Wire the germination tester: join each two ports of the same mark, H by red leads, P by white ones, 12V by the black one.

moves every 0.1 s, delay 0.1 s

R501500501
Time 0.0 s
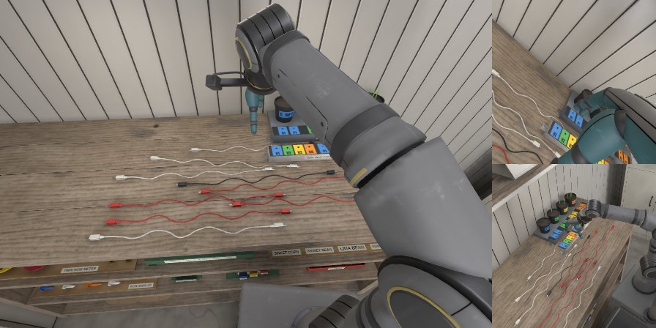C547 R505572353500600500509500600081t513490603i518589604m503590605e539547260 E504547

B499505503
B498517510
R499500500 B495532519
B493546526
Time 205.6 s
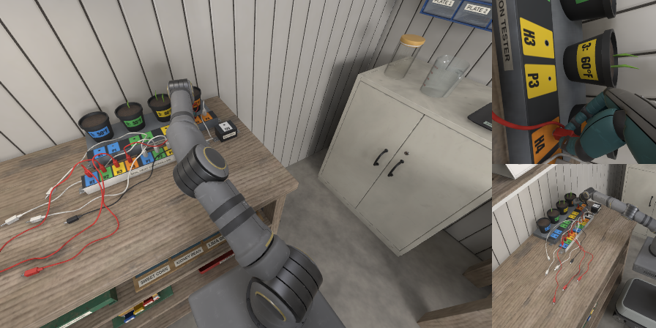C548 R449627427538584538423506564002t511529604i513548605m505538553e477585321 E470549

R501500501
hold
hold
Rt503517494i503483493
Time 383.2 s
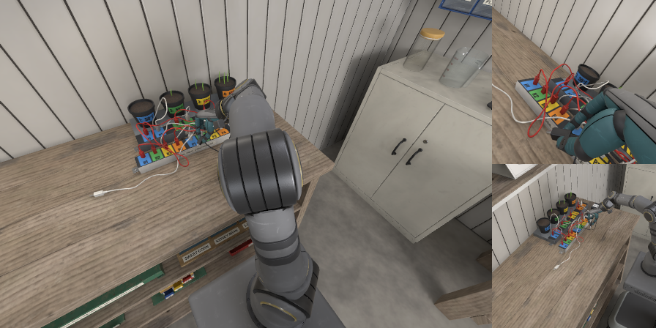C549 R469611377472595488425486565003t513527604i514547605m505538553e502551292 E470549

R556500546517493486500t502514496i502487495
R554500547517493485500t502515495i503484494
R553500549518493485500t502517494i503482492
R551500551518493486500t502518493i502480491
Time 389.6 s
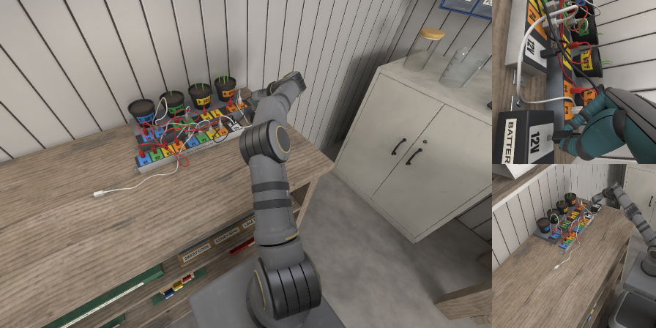C549 R513624435506586550407487534001t509528604i513547606m505538553e509579333 E470549

Rt506522492i505476489
hold
Ri504477490
R501504500t506520492i504478490
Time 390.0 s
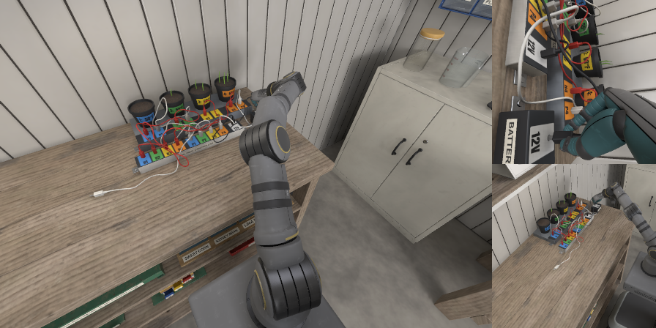C549 R513624435506586550407487534001t508529604i513546606m505538553e509579332 E470549

R502506500t506519493i504479491
R502508500t506518494
R502509500i503480491
R502510501t507517494
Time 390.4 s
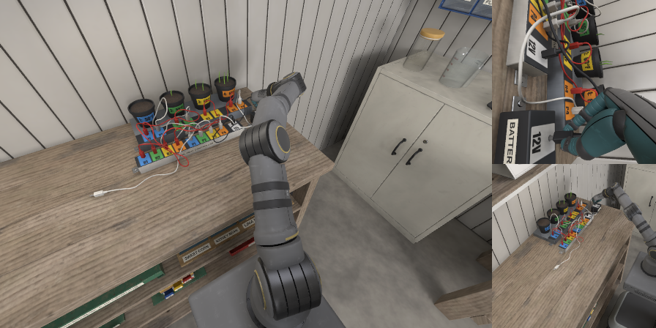C548 R513625435506586550407487534001t508529604i513547606m505538553e509579333 E470549

R502509501i504480492
R502509501t507516495
Ri503480492
R502506501
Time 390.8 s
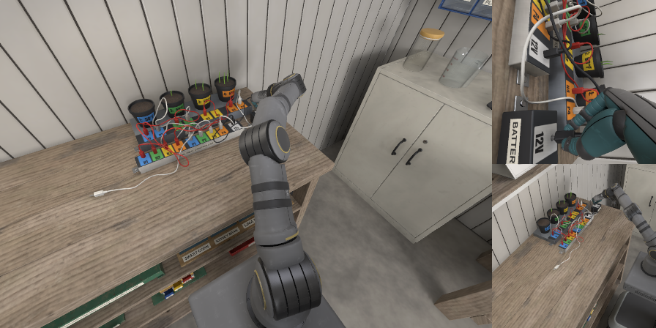C548 R513625435506586551407487534000t507530604i513547607m505538553e509579333 E470549

R501504502
hold
R501504502
hold
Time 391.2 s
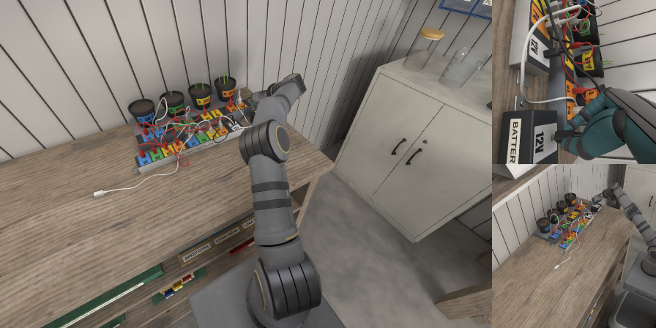C548 R513625435506586550407487534000t508530604i514547607m505538553e509579333 E470549

hold
R502504501
R503504502
R504504502
R504505502
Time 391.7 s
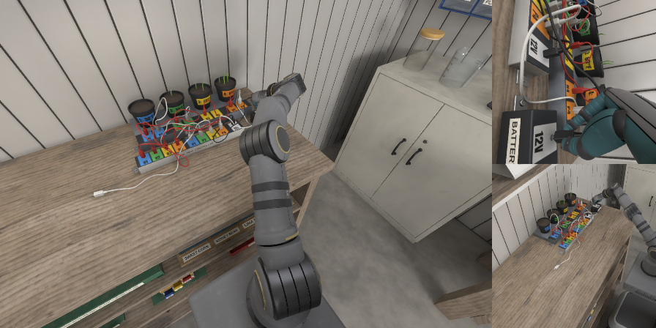C548 R513625435506586550407487534000t508530604i514547607m505538553e509579333 E470549

R504506502
R503507501t508515495
R503507501
hold
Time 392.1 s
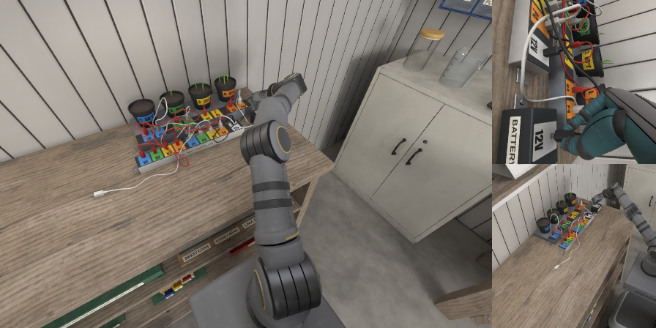C548 R514625435506586550407487533000t508530604i514547607m505538553e510580333 E470549

hold
R502504501
R502502501
hold
hold
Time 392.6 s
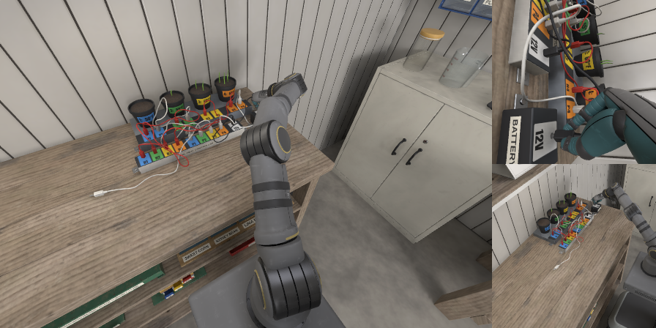C548 R514625435506586550407487534001t509530604i514547607m505538553e510579333 E470549

hold
R501501500t504508498i501490497
R500499501499502501500t499500500i500499500
R500498501495512506500t500499500i500501500
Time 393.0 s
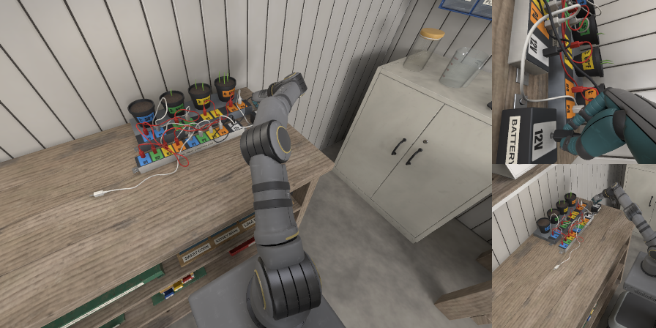C549 R514625435506586550407487534001t509529604i514548607m505538553e510579333 E470549

R500497502491523511500t500499500i500501500
R501496503487532516500t501498500i500502500
R501496503485537518500t501498500i500504500
R502495504484539519500t503493500i499514499m500499504
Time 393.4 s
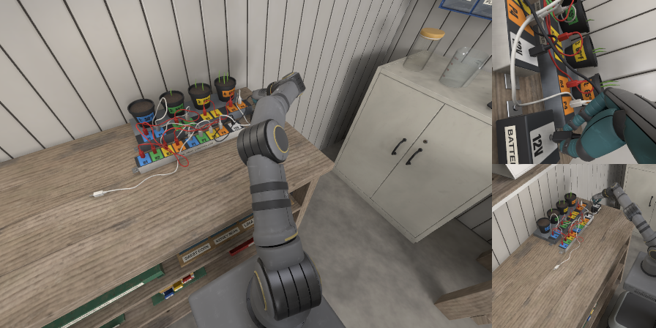C549 R514625435506590542416482551004t508526605i515547607m505538553e508578331 E470549

R502494504484539519500t505492499i498515497m500498506
R502494504484539519500t504494499i498509496m500498506
R502494503484539519500t502500500i499501499m500500506
R502494503484539519500t501503501i500497501m500501506
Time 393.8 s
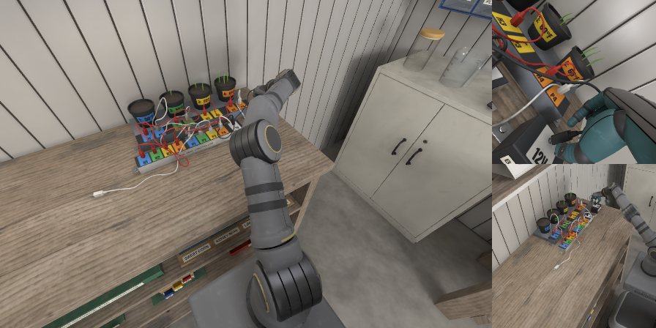C549 R514623436500597524449480584016t512519604i513559604m505536558e504578331 E470549

R503494503484540519500m500500504
R503494503484540519500t500503500i500497500m500501504
R503494502485538519500m500501503
R503496502489528514500
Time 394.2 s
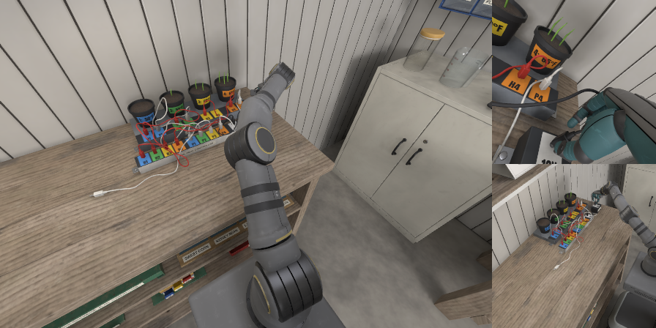C549 R515622436487599509492490599012t513522605i513557605m505536563e502581332 E470549

R502497501
hold
hold
Rm500501500
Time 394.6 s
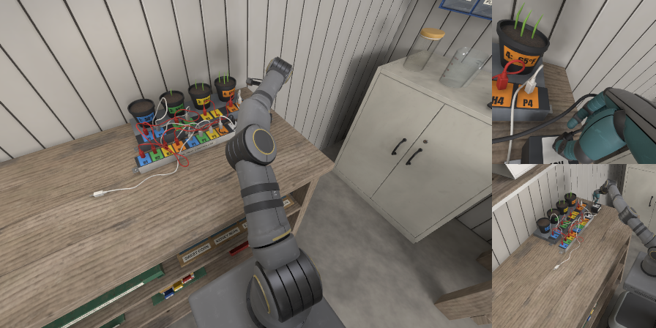C549 R515621436477597504517499599011t513523604i513556605m505537565e502583333 E470549

Rm500500499
Rt500502500i500498500m500500498
R504499501t500504500i500496500
R506499502t500505500i500496500
Rt500504500i500496500
Rt500504500i500495500
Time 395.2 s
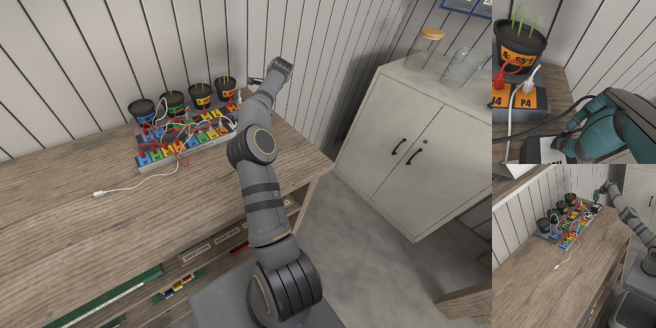C549 R516621436476597504517500599005t513527604i513552605m505536562e502583333 E470549

Rt500504500
R502500500t500504500i501495500
R501501500t500504500i501495500
R501502500t500504500i501495500
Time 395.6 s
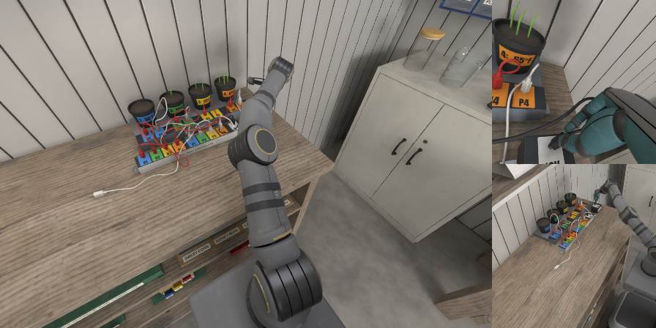C549 R516621437476597504517500599000t513531605i513548606m505536562e503583333 E470549

R500502500t500502499i500497499
R500503500t500507498i501493498m500500498
Rt500509497i501491497m500500497
hold
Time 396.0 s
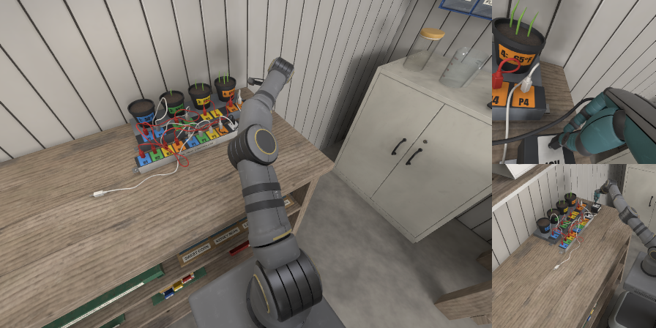C549 R516621437476597505517499599000t513532604i514546606m505537561e503583334 E470549

Rm500500497
Rm500500497
hold
hold
R499503500m500500497
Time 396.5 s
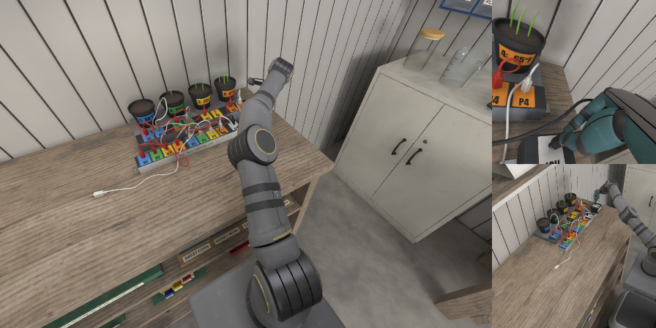C549 R516621437476597505517499599000t513532604i514545606m505537557e503583334 E470549

R498503499
R497503499
R496503498
R496505499
R497506499
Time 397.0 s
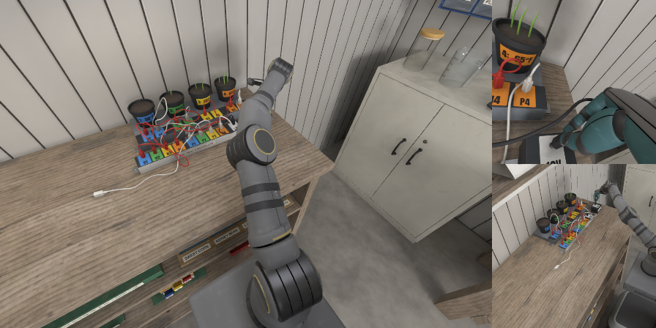C549 R516621436476597505517499599000t512533604i514545606m505537555e502583333 E470549

hold
R499506500
hold
hold
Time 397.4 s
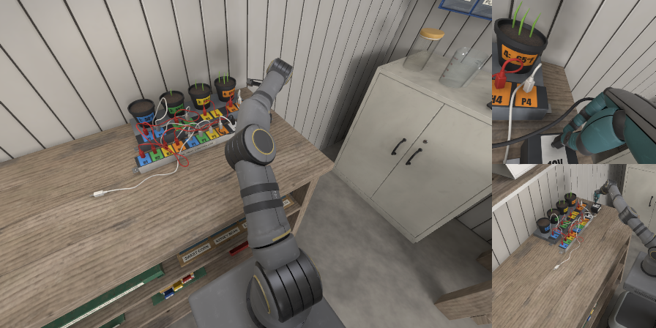C548 R515621436477597505517499599000t511534604i514545606m505537555e501583333 E470549

R499504501
R499502501
R499501501
R498499501
hold
R498500501
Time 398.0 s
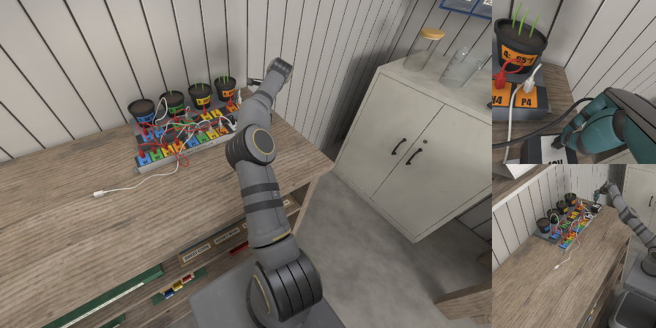C549 R515621436477597505517499599000t511534604i514545606m505537555e502583333 E470549

R498500501
hold
R499500500
hold
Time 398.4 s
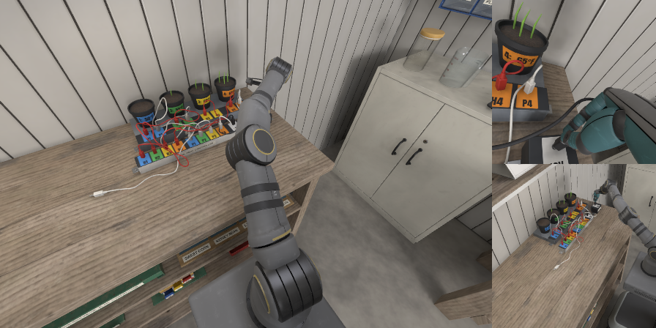C549 R515621436477597504517500599000t512535604i514544606m505537554e502583333 E470549

hold
hold
Rt501504499i501495498m500501500
Rt501497500i500502499m500501503
R500499500t500489501i499510500m500500503
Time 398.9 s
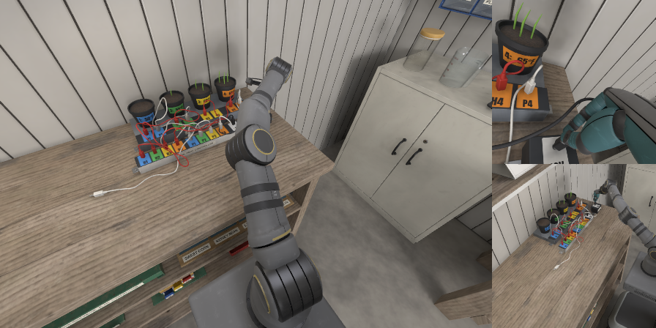C549 R514621436477597504517500599000t513535604i514545605m505537554e502583333 E470549

R500500500501500501500t500486501i499513500m500499507
R502504499504500507500t500486500m500499506
R503509498507500514500t500493500m500500506
R504511498505500521500
